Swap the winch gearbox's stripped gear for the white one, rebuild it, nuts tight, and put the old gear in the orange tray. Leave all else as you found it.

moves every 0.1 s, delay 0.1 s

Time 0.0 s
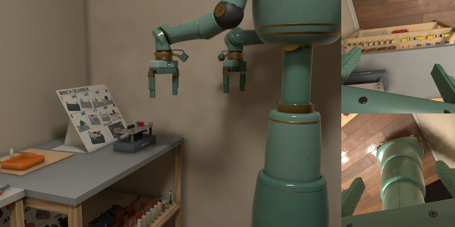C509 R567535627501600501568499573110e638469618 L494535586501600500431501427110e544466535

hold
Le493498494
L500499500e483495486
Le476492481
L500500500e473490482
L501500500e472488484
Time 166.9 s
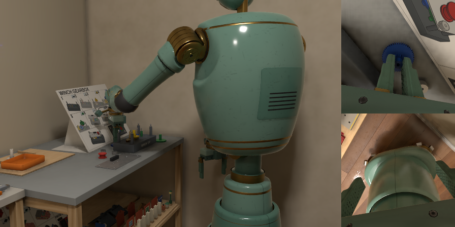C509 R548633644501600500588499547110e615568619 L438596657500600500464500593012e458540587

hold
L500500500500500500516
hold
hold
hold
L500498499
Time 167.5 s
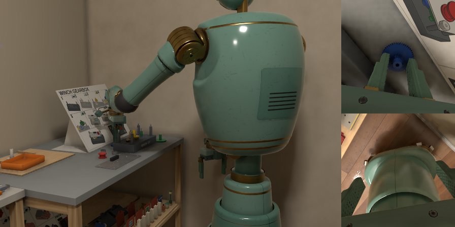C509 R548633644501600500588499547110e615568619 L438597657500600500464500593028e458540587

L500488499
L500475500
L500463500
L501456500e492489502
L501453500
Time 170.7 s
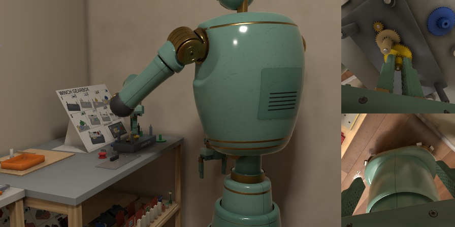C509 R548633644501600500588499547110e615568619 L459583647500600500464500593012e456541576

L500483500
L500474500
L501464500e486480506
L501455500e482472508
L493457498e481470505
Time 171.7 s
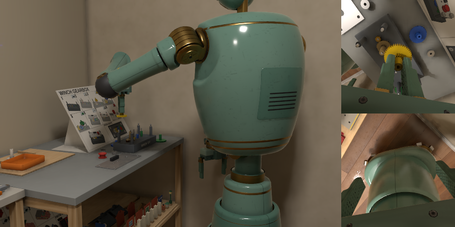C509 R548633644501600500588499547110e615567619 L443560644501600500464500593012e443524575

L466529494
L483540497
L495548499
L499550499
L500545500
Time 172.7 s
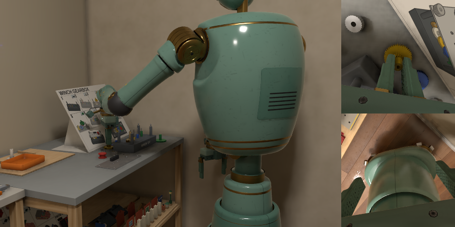C509 R548633644501600500588499547110e615568619 L431595642500600500463500593012e454540573

hold
hold
L501500500500500500516
hold
hold
hold
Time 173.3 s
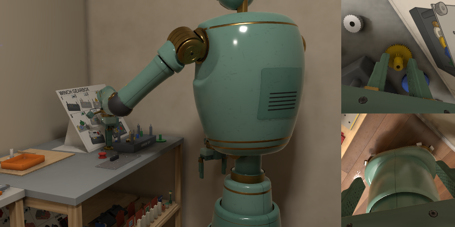C509 R548633644501600500588499547110e615568619 L431596642500600500464500593028e455541573

L500497499
L500488499
L500476500
L500464500
L501457500
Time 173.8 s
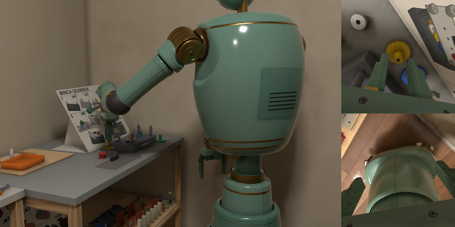C509 R548633644501600500588499547110e615568619 L431586642500600500464500593028e452538572

L501454500
L504456499
L519471498
L535490497
L543505496e503507495
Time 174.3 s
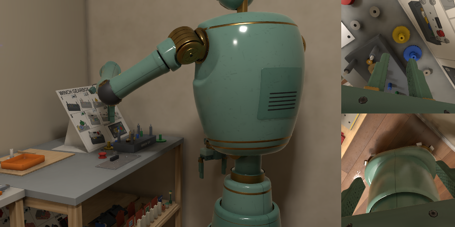C509 R548633644501600500588499547110e615567619 L439569642499600501464499593028e446530571

L543512496e507512496
L537514497
L528512497
L516507498
hold
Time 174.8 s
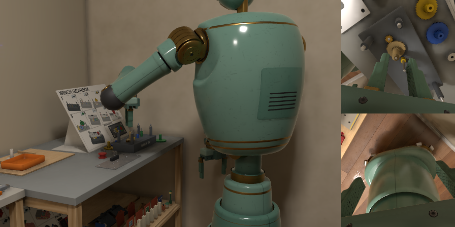C509 R548633644501600500588499547110e615568619 L455575640500600500464499593028e449534569

hold
hold
L500508500
L500516500
L500518500
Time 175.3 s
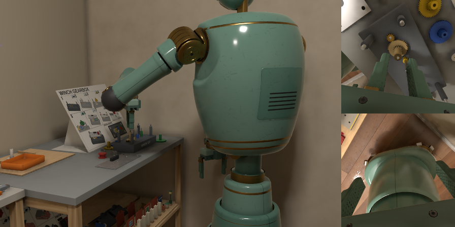C509 R548633644501600500588499547110e615568619 L456578640500600500464500593028e450537569

L500515500
L500510500
L500506500
hold
hold
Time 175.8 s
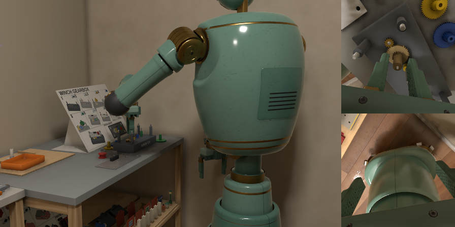C509 R548633644501600500588499547110e615568619 L456584640500600500464500593028e452539569

hold
L501499499500500500472
hold
L500500500
hold
L500497500
L500493500
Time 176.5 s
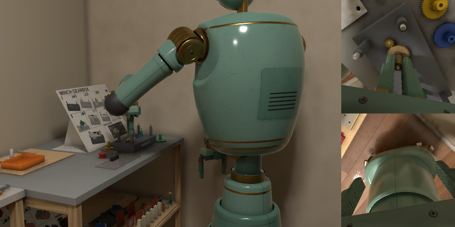C509 R548633644501600500588499547110e615568619 L456584640500600500464500593012e452539568

L500486500e497496502
L500479500
L500471500
L500464500
L500468499
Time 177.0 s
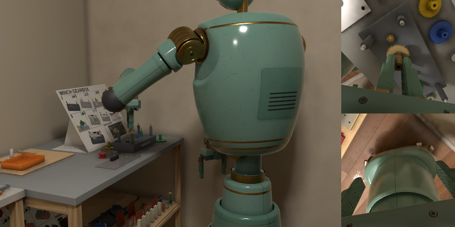C509 R548633644501600500588499547110e615568619 L456575640500600500464500593012e449535569

L500481497
L500492497
hold
hold
hold
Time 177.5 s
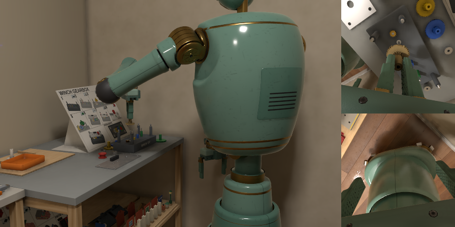C509 R548633644501600500588499547110e615568619 L455565640500600500464500593012e445528570

hold
Le493487499
Le487476498
Le487474498
Le489476498
Le491476499
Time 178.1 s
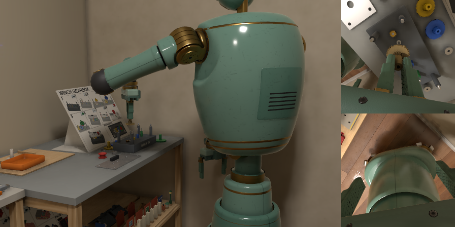C509 R548633644501600500588499547110e615568619 L455565640500600500464500593012e440518569

Le492476500
Le494481500
hold
hold
hold
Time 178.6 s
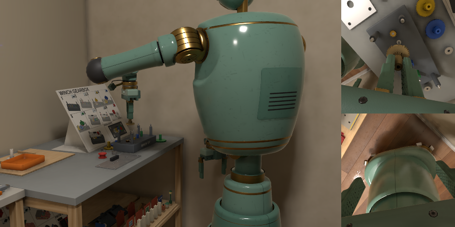C509 R548633644501600500588499547110e615567619 L455565640500600500464500593012e437511569

B499502497
B497507493
B495512487
B493518481
B490523476
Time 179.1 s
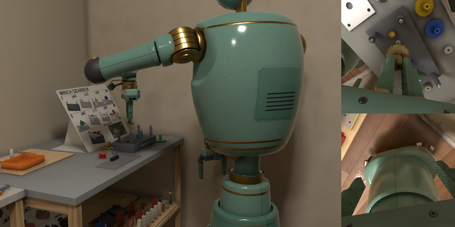C509 R548633641501600500590499544110e614567615 L455565640500600500466500594012e435511570

B488528470
B486532466
B485536462
B484539459
B483541457
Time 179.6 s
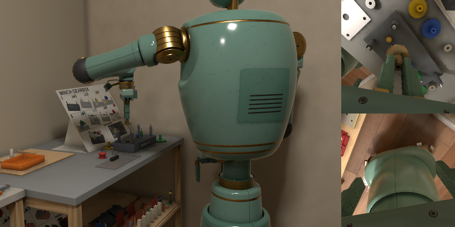C509 R544633630501600500594499533110e607567597 L452565640500600500478500598012e424511573

B483542456
B483542456
B483541457
L500500500 B483540459
B484538461
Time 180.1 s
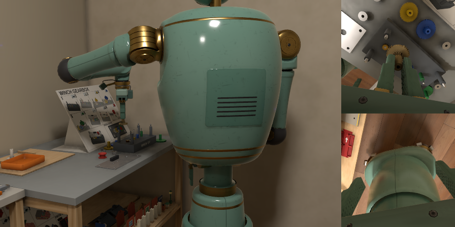C509 R537633615501600500599499517110e594567573 L447565641500600500495500600012e409511579

B486534464
B488530468
B489526473
B491521478
B493515484
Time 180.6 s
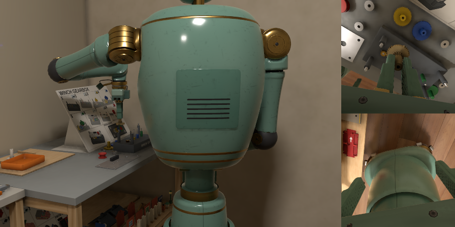C509 R529633605501600500600499504110e579567554 L444565642500600500508500600012e397511586

B496509491
hold
hold
hold
hold
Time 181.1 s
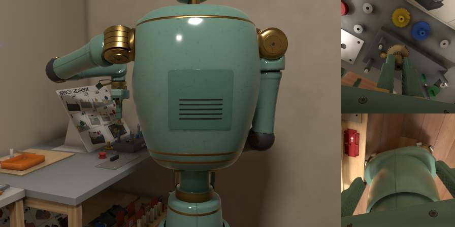C509 R528633604501600500600499502110e577567552 L444565642500600500509500600012e396511587

hold
hold
L498500498500499500500
L488500490500495500500
L477500481500490500500
L466500472500486500500
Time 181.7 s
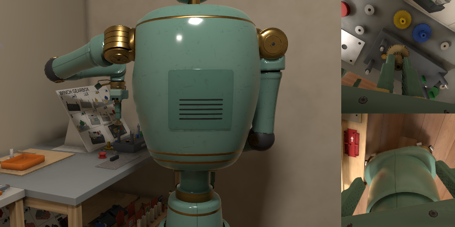C509 R528633604501600500600499503110e577567552 L441565641500600500506500600012e394510585

L460501467500483500500
L458501465499482500500
L457500465499481500500
L457500465499481500500
L457501465500482500500
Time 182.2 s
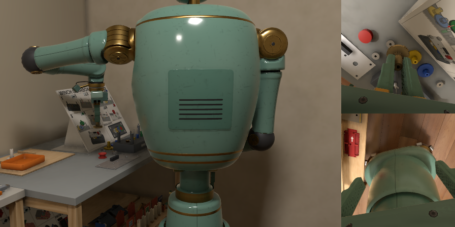C509 R528633604501600500600499503110e577567552 L420566623500600500475499597012e383500562

L458501465500482500500
L458500466500482500500
L457500466499482500500
L457501465499481500500
L457501465500481500500
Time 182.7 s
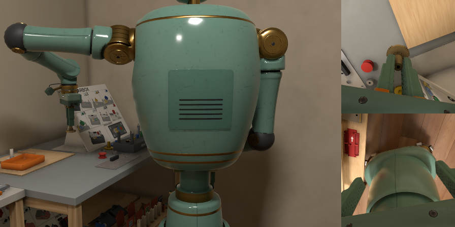C509 R528633604501600500600499503110e577567552 L395567603500600500440500580012e381479537

L457500465500482500500e507481473
L457500466500482500500
L457502466500482500500
L458505466500481500500
L462510469500482501500
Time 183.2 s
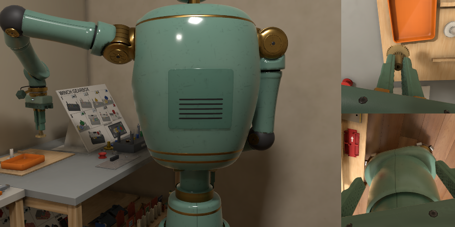C509 R528633604501600500600499503110e577567552 L373568586501600500418500558012e384471526

L475521479499484501500
L490529491499487500500
L497520498500493501500
L500506500
hold
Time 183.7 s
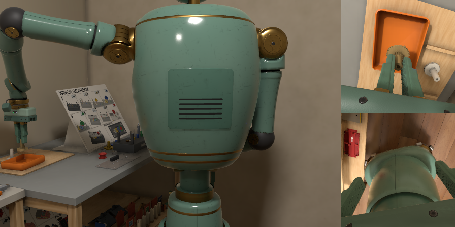C509 R528633604501600500600499503110e577567552 L362578576500600500406500534012e384473527

hold
L500511501
L500523501
L500526501
L500523500500500500500
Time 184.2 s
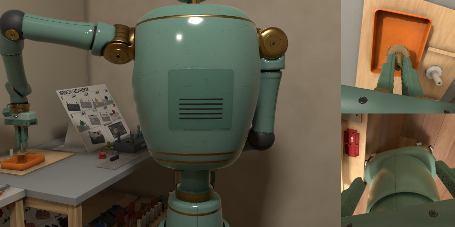C509 R528633604501600500600499503110e577567552 L362584576500600500406500535012e382477531

L500518499
L500511500
L500505500
hold
hold
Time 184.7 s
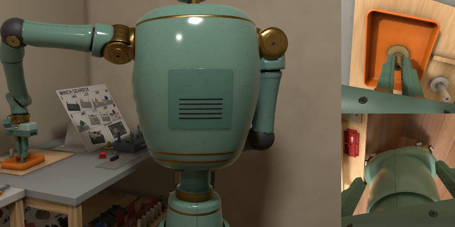C509 R528633604501600500600499503110e577567552 L362591576500600500406500534012e381480534

L501500500500500500516
hold
hold
L500500500
L500494500
